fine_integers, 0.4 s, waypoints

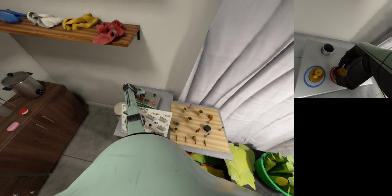R 758 41 894, 0 0 -100, 54 -84 0, 31, tips 17 30 149, 31 78 150, 8 82 149, -13 51 68. Base. Camera 104 30 1747, 60 -6 -80, -7 -100 2
75766,4144,89419,30131,8787,24,3072,1747,3035,14864,3077,7849,14988,795,8185,14918,-1343,5109,6823,0,0,0

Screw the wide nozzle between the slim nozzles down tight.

75667,4102,89288,26968,16070,14,4182,1965,2579,14867,2990,8628,15006,796,8627,15019,-1336,4807,7831,-1,2,0
